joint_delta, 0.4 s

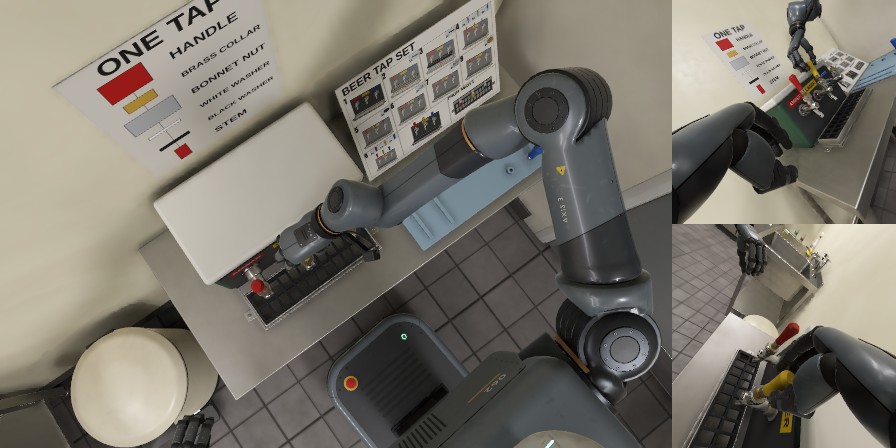R joints 104 51 -132 117 24 -2 66, 465 -3 1060, 1 -1 -100, 26 97 0, 26, tips 17 25 123, 25 68 125, 6 68 125, -13 40 67. L joints -40 41 9 93 -48 58 68, 330 370 977, 37 -39 -84, -60 59 -53, 22, tips 17 -27 123, 25 -66 124, 6 -66 125, -14 -66 121. Torso joints 843. Base. Camera 316 44 2107, 15 -12 -98, -64 -76 0

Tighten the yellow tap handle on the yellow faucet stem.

R508362472221243984405496t500499500i500495500m500495500r500500500 L499500500501500499501501t500501500i500500500m500500500r500500500 B500500500
